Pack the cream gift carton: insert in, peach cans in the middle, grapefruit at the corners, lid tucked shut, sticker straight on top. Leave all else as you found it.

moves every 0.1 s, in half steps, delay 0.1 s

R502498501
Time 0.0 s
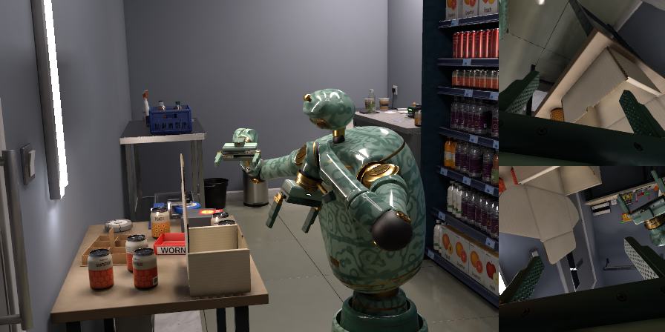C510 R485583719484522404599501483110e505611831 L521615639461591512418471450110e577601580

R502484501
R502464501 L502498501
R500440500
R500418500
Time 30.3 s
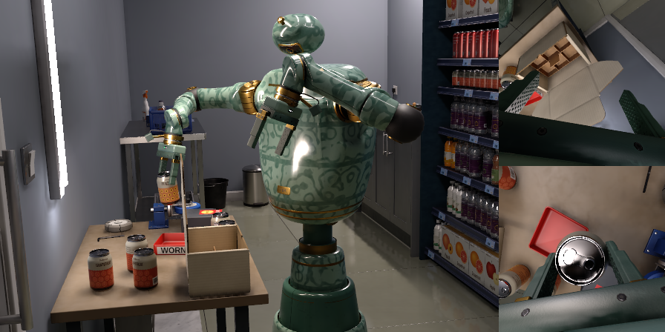C510 R428598744482597486442501581064e444537823 L508559626459591497441471424110e589542603

R559434432507504490500
R562442429506504492500
R566452426505506493500
R569460423503506497500
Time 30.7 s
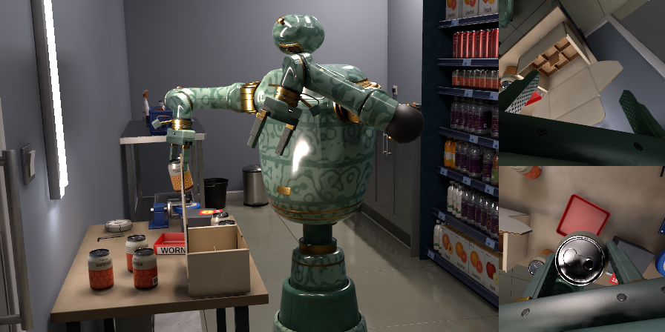C510 R441586729488599491445500583064e432534804 L508559626459591497442471424110e589542603

R568474421501504503500
R568486416499504506500
R560502415497504507500
R555514411495504511500
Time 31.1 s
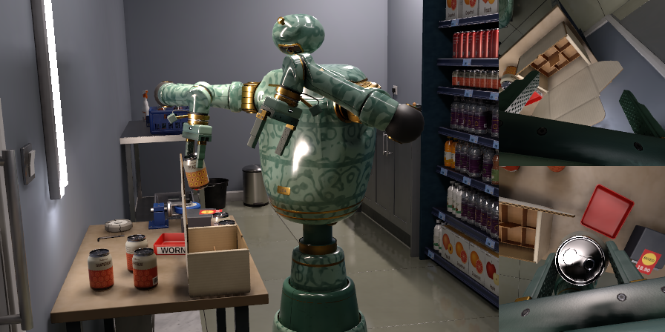C510 R455583711483598492448498585064e426529776 L508559626459591497442471424110e589542603

R546524407494504515500
R536532404492504514500
R528538403492502512500
R522538400491500511500e530534404
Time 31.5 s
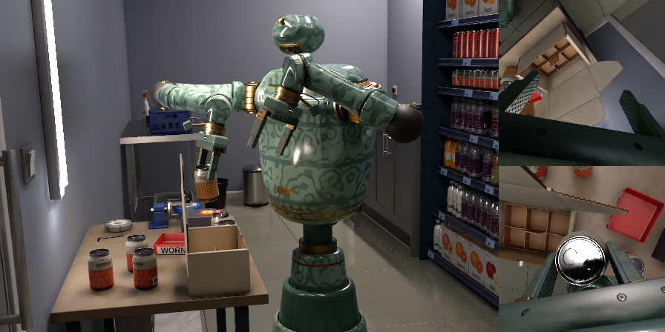C510 R463590690473596489450496587064e430529749 L508559626459591497442471424110e589542603

R517538398491500509500e534542414
R510538397492502508500
R505534399493500506500
R500530406492500503500
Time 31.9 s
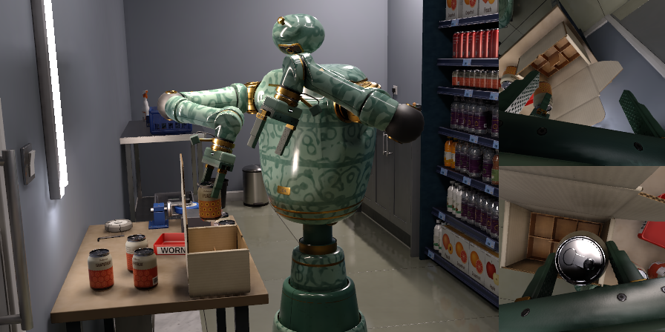C510 R466599665467593484451498587064e439538731 L508559626459591497442471424110e589542603

R498522427
R499514449496500500500
R499506473
hold
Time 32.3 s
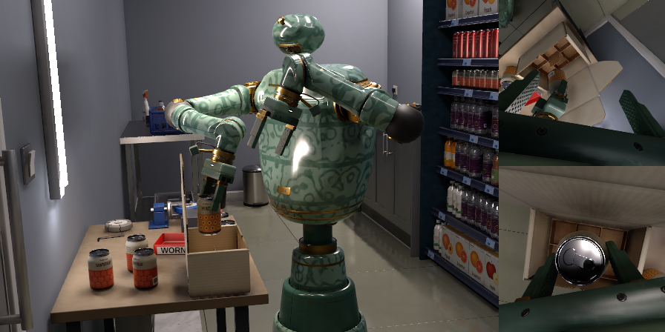C510 R466602656467593482452500588064e444543725 L508559626459591497441471424110e589542603

hold
hold
R500498500
R498500499
R483506499499500502500
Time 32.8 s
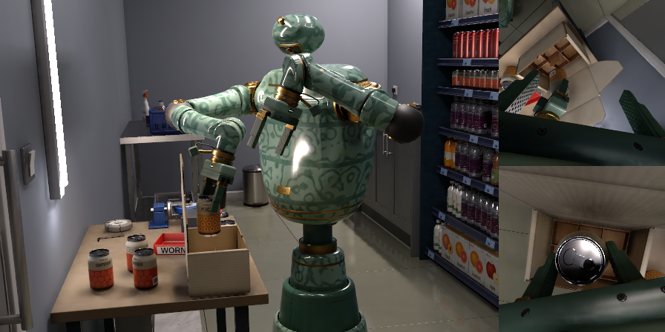C510 R465602655467593482451500587064e444543725 L508559626459591497442471424110e589542603

R468516499
R472538499
R483558499
R494568499
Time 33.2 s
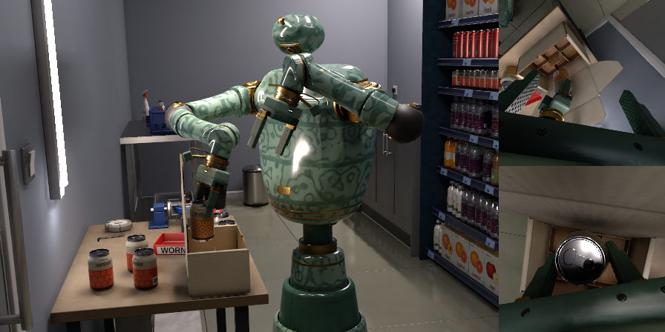C510 R460609655466592482452500588064e443549727 L508559626459591497442471424110e589542603

R500572500
R504568502
R505560502
R504550502
